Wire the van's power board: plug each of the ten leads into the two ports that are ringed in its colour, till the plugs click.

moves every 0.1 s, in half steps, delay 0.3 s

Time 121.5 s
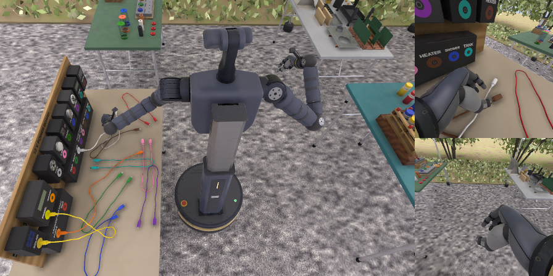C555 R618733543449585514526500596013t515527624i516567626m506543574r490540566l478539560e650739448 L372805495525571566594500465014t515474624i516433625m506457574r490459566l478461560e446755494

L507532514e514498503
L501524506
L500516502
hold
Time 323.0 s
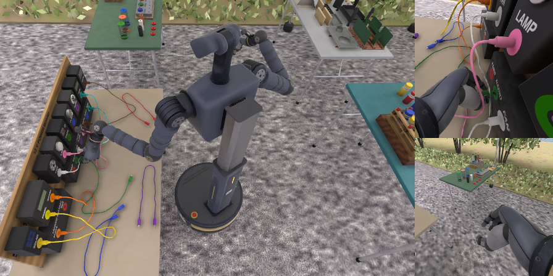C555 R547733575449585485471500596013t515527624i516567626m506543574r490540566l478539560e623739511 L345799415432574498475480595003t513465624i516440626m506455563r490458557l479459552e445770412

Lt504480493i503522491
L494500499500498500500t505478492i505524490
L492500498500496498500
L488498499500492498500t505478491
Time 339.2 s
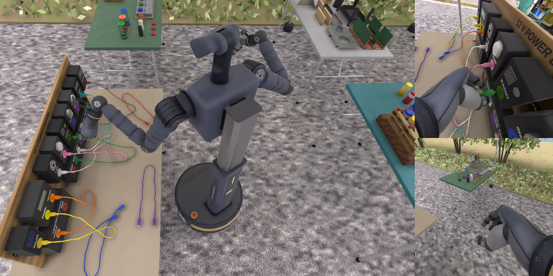C555 R547733575449585485471500596013t515527624i516567626m506543574r490540566l478539560e623739511 L348766430430572501481480596004t516467625i516441626m507455564r490457557l478459552e439767423

L486502497500512500500e508502508
L486500499e502498517
L487500501500498500500
L490500500
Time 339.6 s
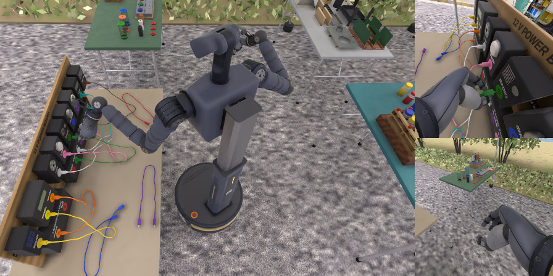C555 R547733575449585485471500596013t515527624i516567626m506543574r490540566l478539560e623739511 L347766429430572505486480597004t516467625i516441626m507455563r490457557l478459552e440767422

L492500500500496500500
Lt502489497i501511497l500499499
L496500499500500500500t502488497i501513496
Lt503486496i502515495
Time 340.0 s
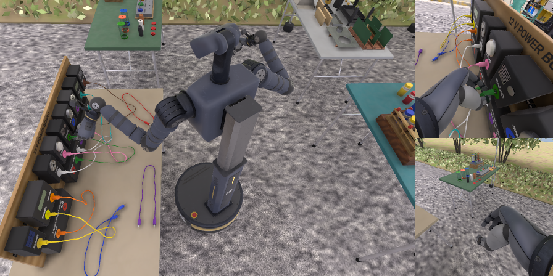C555 R547733575449585485471500596013t515527624i516567626m506543574r490540566l478539560e623739511 L345766430431572506487480597003t516466624i516441626m507455563r490457557l478459552e440767425

Lt503482494i503519493
L494502499500498500500t504477491i504524489
Lt505476491i505525489
L490502500500496500500m500500499
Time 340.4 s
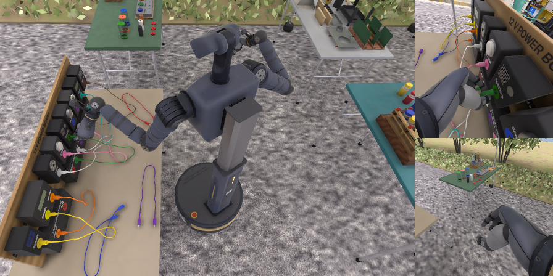C555 R547733575449585485471500596013t515527624i516567626m506543574r490540566l478539560e623739511 L344766429431572505487480597003t515466624i516441626m507455563r490457556l478458551e439766426

L487500503500494498500r500500499
L485500503500494498500
L481500504
L479500503
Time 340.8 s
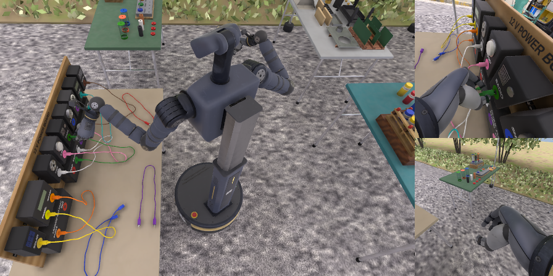C555 R547733575449585485471500596013t515527624i516567626m506543574r490540566l478539560e623739511 L344766429431572504485480597002t515465624i516442626m507455563r490457556l478458551e439766426

L477500503
L472500504
L470502505t504477491
hold
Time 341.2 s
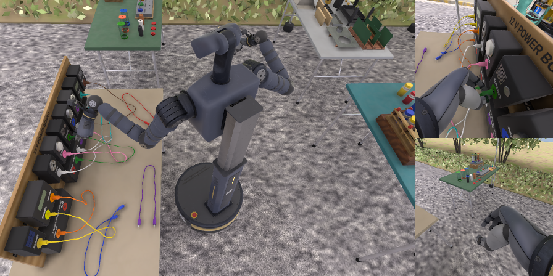C555 R547733575449585485471500596013t515527624i516567626m506543574r490540566l478539560e623739511 L343766430432573502482480596002t514465624i516441626m507455562r490457556l478458551e436765428

hold
hold
hold
hold
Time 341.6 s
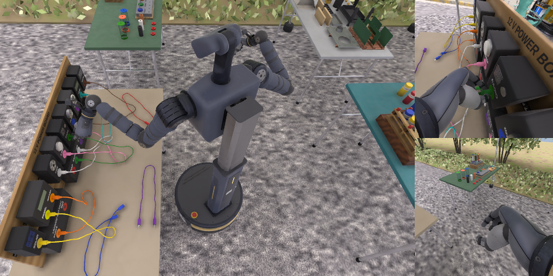C555 R547733574449585485471500596013t515527624i516567626m506543574r490540566l478539560e623739511 L342766430432573502481480596000t513462623i515439626m507455562r490457556l478458551e435764429

L487504501
L494502499t504485494i504522492
L497502497500500500500t501495498i501507498
L501502496t499500500i500499500
Lt499501500i499497500
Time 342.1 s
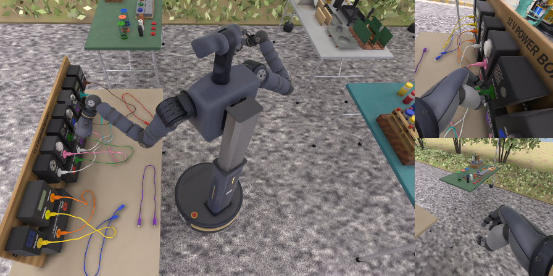C555 R547733574449585485471500596013t515527624i516567626m506543574r490540566l478539560e623739511 L342766430432573502481480596000t513462623i515439626m507455562r490457556l478458551e435764429

L500500498t499502500i499496500
R498500500 L501500496t499503500i499496500
Lt501508500i500495499m500501505r500502504l500502504
Lt502509500i500497499m500501504r500501504l500501503
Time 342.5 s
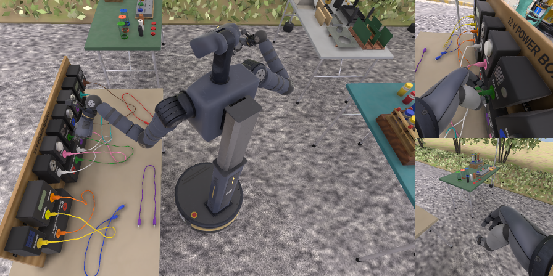C555 R547733575449585485471500596013t515527624i516567626m506543574r490540566l478539560e623739511 L342766430432573502481480596004t513465624i515437626m507455562r490457556l478458551e436764428

Li500499499m500501508r500502507l501502506
L508494502t501502500m500500505l500500503
L518486500i500501500r500500504l500500503
L541470491500508500500m499500502r500500502l500500502
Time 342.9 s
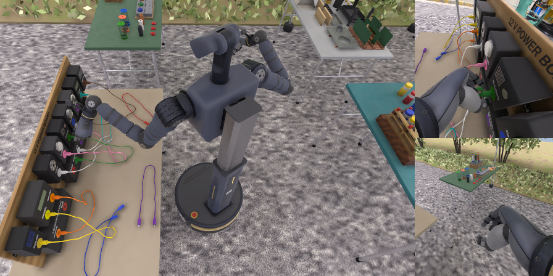C555 R546733575449585485471500596013t515527624i516567626m506543574r490540566l478539560e623739511 L342766429432573502481480596013t514472624i515432626m507456566r490458559l478459553e436765428

L560456479499518498500m499500502r500500502
R502498499 L575454462497530497500m500500502e539524441
L576460448497540497500m500500502r500500502l500500501e548524421
L563474435497546497500m500500502e552520412
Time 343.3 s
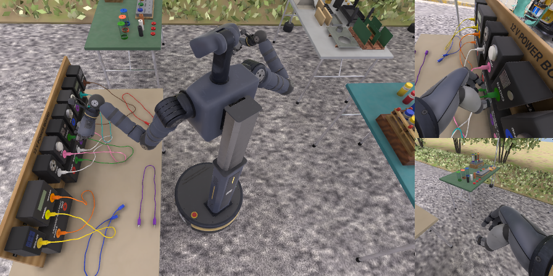C555 R546733575449585485471500596013t515527624i516567626m506543574r490540566l478539560e623739511 L348761428432573504485480597014t515474624i515432625m506457571r490459564l478460558e438766427

L544490426495548495500e551512407
L526504418494548492500l501501501e547504406
L514512413492548490500r500501500e543496407
L516516407491546487500e546490410
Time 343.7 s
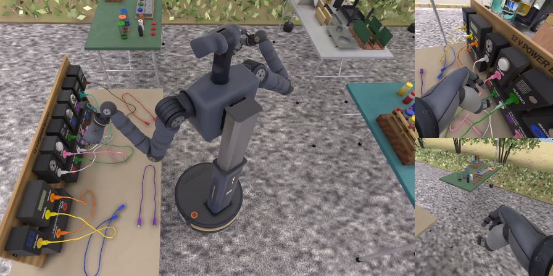C555 R547733575449585485471500596013t515527624i516567626m506543574r490540566l478539560e623739511 L363754417438575522514483598014t515474624i515433625m506457573r490459566l478460559e448771412

L525516405490544489500e551484414
L536516408490542489500e562480420
L549516415488540491500e570478428
L559514424489542493500e581474437
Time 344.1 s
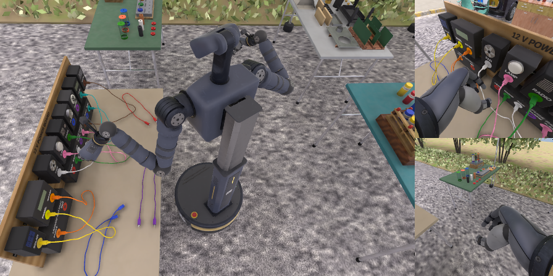C555 R546733575449585485471500596013t515527624i516567626m506543574r490540566l478539560e623739511 L368757399454581536545486588014t515474624i515433625m506457574r490460566l479461560e458770393

L566514429491544496500
L569516436492546498500
L566520440496548501500
L555526441499550504500
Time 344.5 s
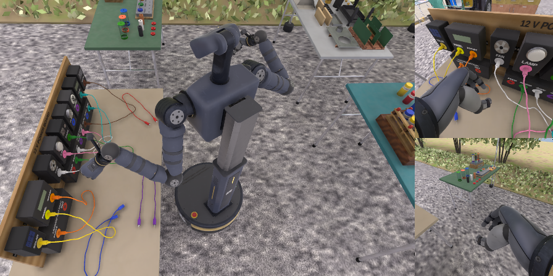C555 R546733575449585485471500596013t515527624i516567626m506543574r490540566l478539560e623739511 L378760383469586541567489574014t515474624i515433625m506457574r490460566l479461560e473766377

L543534438503550505500
L529542437509552506500
L519548437513552507500
L512552439513552507500
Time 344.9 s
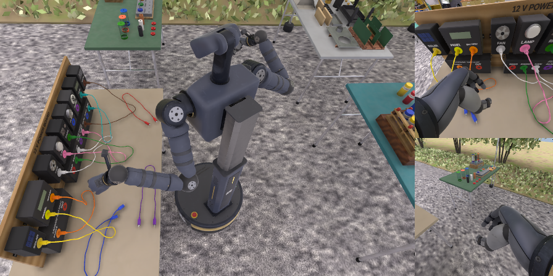C555 R547733575449585485471500596013t515527624i516567626m506543574r490540566l478539560e623739511 L393765369486588546590492542014t515474624i515433625m506457574r490460566l479461560e491758369

L510556443513552505500e454486469
L508560448514552503500
L505564454514550503500
L501572461512550503500
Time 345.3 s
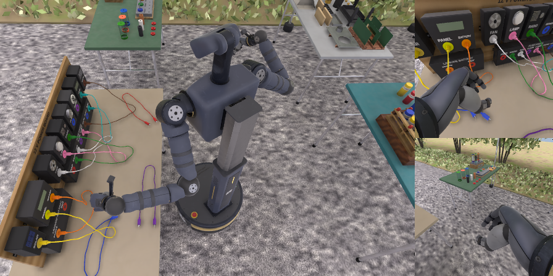C555 R547733575449585485471500596013t515527624i516567626m506543574r490540566l478539560e623739511 L398775356502583556600494505014t515474624i515433625m506457574r490460566l479461560e493752362

L499576469508548502500
L500574482504544501500
L501570494501536502500
L503556503500522502500
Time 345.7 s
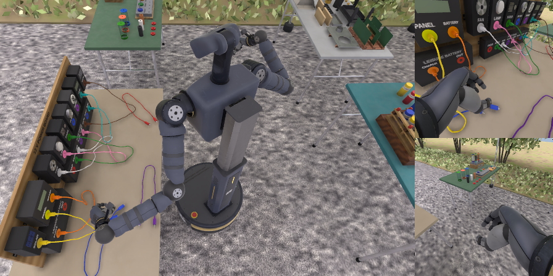C555 R547733575449585485471500596013t515527624i516567626m506543574r490540566l478539560e623739511 L399789347521577560595498468014t515474624i515433625m506457574r490460566l479461560e477749355

L507542506
L507526504
L503514503
hold
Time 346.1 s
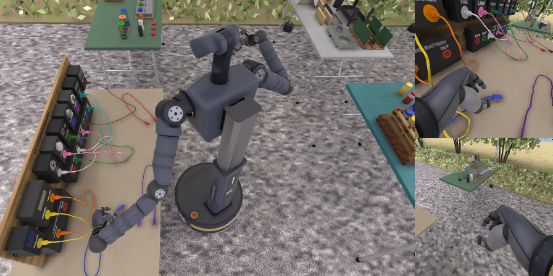C555 R546733575449585485471500596013t515527624i516567626m506543574r490540566l478539560e623739511 L400802346533576555586500448014t515474624i515433625m506457574r490460566l479461560e461746353

hold
hold
hold
hold
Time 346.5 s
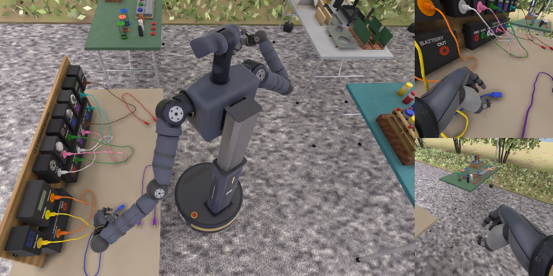C555 R546733575449585485471500596013t515527624i516567626m506543574r490540566l478539560e623739511 L401805346533577555586500449014t515474624i515433625m506457574r490460566l479461560e460746354

hold
L507500514495508505500
L512500528487516509500
L516508535485518511500
L517520533487516509500
L512530526492510506500
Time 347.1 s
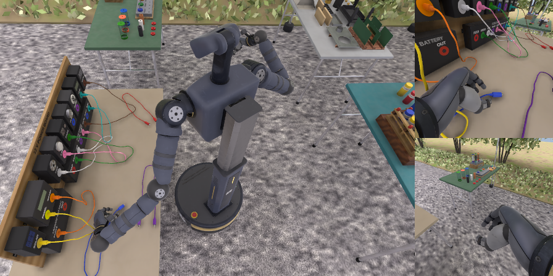C555 R546733575449585485471500596013t515527624i516567626m506543574r490540566l478539560e623739511 L401805346533577555586500448014t515474624i515433625m506457574r490460566l479461560e462747354

L507534514
L503528505
L502518500
hold
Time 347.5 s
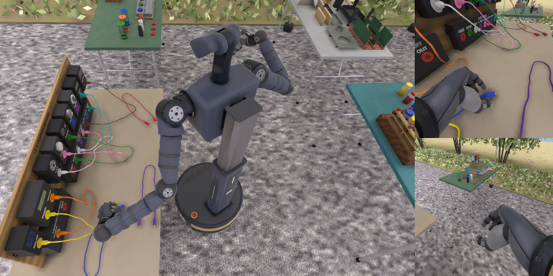C555 R547733575449585485471500596013t515527624i516567626m506543574r490540566l478539560e623739511 L404809353533585542578500438014t515474624i515433625m506457574r490460566l479461560e469751356

L500502500
hold
Lt500496500i500505500
hold
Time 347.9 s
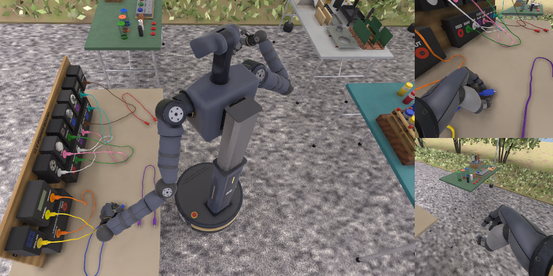C555 R546733575449585485471500596013t515527624i516567626m506543574r490540566l478539560e623739511 L405813354533585542578500438014t515474624i515433625m506457574r490460566l479461560e468752358

Li500505500
Lt500497501i500505500
Li500505500
Lt500497500i501506500
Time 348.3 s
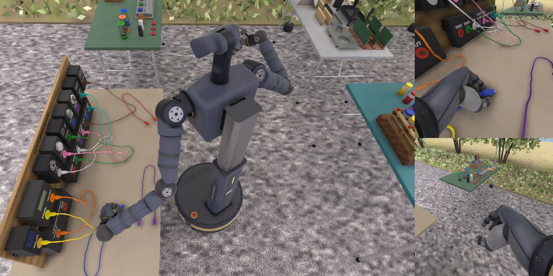C555 R546733575449585485471500596013t515527624i516567626m506543574r490540566l478539560e623739511 L405813354533585542578500438009t515471624i515437626m506457574r490460566l479461560e468752358

Lt500494500i501506500
Lt501495499i501504499
Lt501490497i501509496m500500498r500499498l500500498
Lt502484494i503515493m500500497r500500497
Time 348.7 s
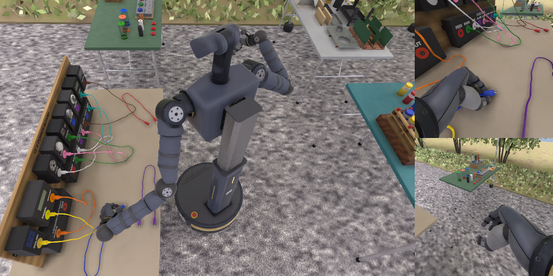C555 R546733575449585485471500596013t515527624i516567626m506543574r490540566l478539560e623739511 L405813354533585542578500438005t515469625i516441626m506457574r490460566l479461560e468752358

Lt502483494i503516493m500500497l501500497
Li503516494m500500497r500500497
Lm500500497r500500497l501499497
Lm500500497r500500497
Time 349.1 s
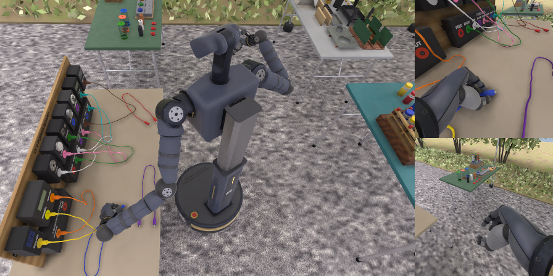C555 R546733575449585485471500596013t515527624i516567626m506543574r490540566l478539560e623739511 L405813354533585542578500438003t515467624i516442625m506457572r490460564l479461558e468752358

Lm500500497r500500497l500500498
L500494500m500500497r500500497l500500498
L501484502
L505468515m500500497r499499498l500499498
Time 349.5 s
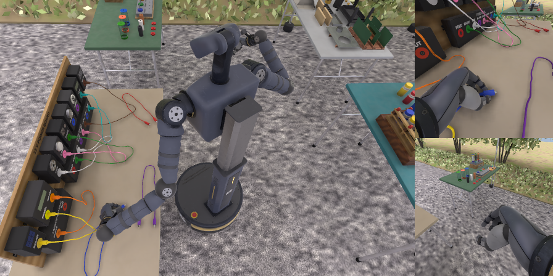C555 R546733575449585485471500596013t515527624i516567626m506543574r490540566l478539560e623739511 L405813354533585542578500438002t515467624i517442625m506456568r491460561l479460555e468752358

L509448539
L513440565
L516444588500502500500m500499498r500499498l500499499
L515454602500502498500
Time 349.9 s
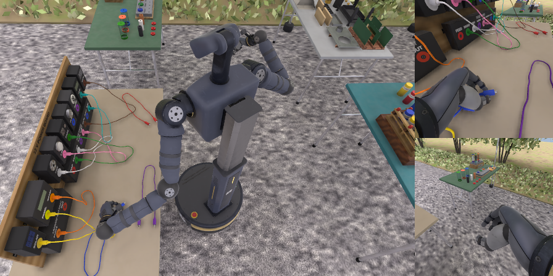C555 R546733575449585485471500596013t515527624i516567626m506543574r490540566l478539560e623739511 L405808356533585542578500438003t515467624i517442625m506456565r490460558l479460553e471752357

L511462610500502498500
L507468611499504498500t502484495r500498499
L502474612499504498500
L500478613497500495500
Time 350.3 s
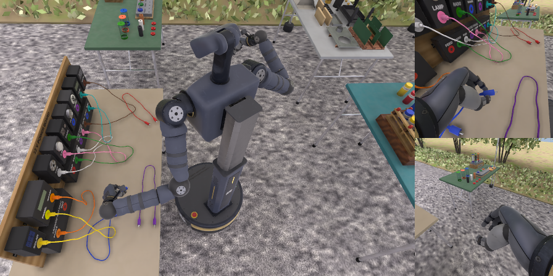C555 R547733575449585485471500596013t515527624i516567626m506543574r490540566l478539560e623739511 L408798372534585541578499437003t515467624i517442625m506456563r490459557l478459551e482755362

L496482612496490493500
L494486612494480490500e503528546
L490488611492472490500e501528548
L487492608491468487500e495514521
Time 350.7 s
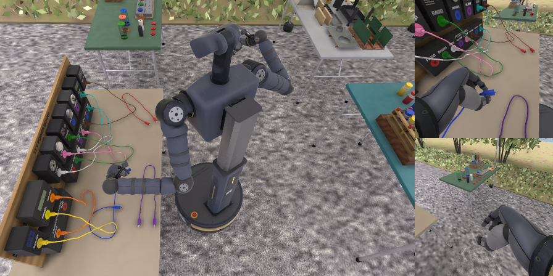C555 R546733575449585485471500596013t515527624i516567626m506543574r490540566l478539560e623739511 L409792399537585538577495437003t515467624i517442625m506455563r490457556l478459551e486758368

L486494603491464486500e483500494
L483496599493460486500e471496485
L479498596495458486500e459500490
L478500593497456487500e453508505
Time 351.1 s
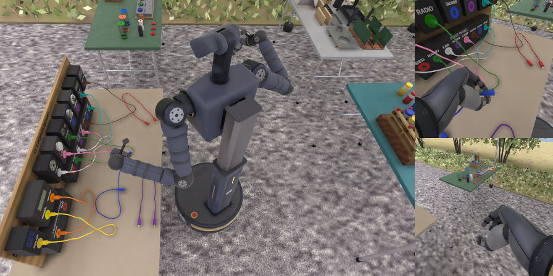C555 R547733575449585485471500596013t515527624i516567626m506543574r490540566l478539560e623739511 L406790422536584540588484454003t515467624i517442625m506455563r490457556l478459551e486763375

L477502589497452487500e453518526
L476502583497450487500t503484495e458526548
L473504578498450489500e459528558
L472506574500448490500e467528570
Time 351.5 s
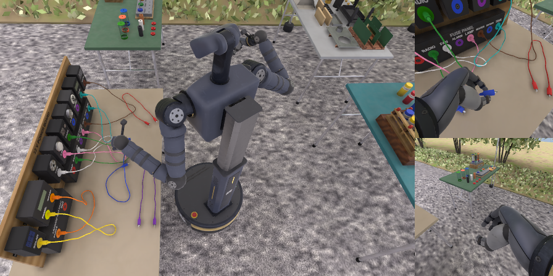C555 R546733575449585485471500596013t515527624i516567626m506543574r490540566l478539560e623739511 L402790443531582547595474483003t515467624i517442625m506455563r490457556l478459551e478763374

L471506569500446490500e466524572
L470506565500446492500e461516567
L467506562502446492500e455510559
L466508558503446495500e453508559
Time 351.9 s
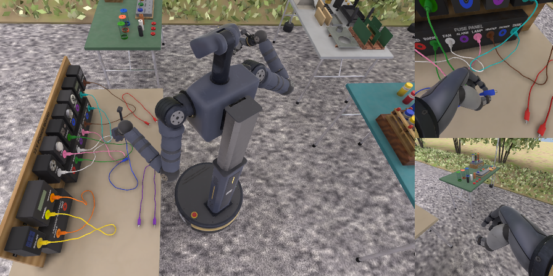C555 R546733575449585485471500596013t515527624i516567626m506543574r490540566l478539560e623739511 L395791460518581556592466519003t516467624i517442625m506455563r490457556l478459551e469769385

L465508553503444495500e453504561
L466508549503444495500e459502568
L464508549503446495500e462498573
L462508547503446495500e457492570
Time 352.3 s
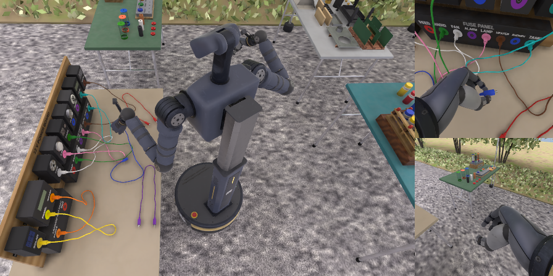C555 R546733575449585485471500596013t515527624i516567626m506543574r490540566l478539560e623739511 L389792472502580561579462548003t516467624i517442625m506455563r490457556l478459551e460772399

L457508541505444495500e453488567
L454510536507444496500e458484566
L453510534507446496500e461480569
L449508531507446497500e466478574
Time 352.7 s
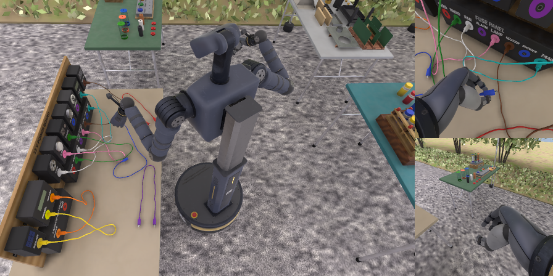C555 R547733575449585485471500596013t515527624i516567626m506543574r490540566l478539560e623739511 L379794483477578558548457577003t516467624i517442625m506455563r490457556l478459551e451771413

L444510528509446498500e473474578
L441510525511446498500e474470576
L434510517511448498500
L432510509508454500500
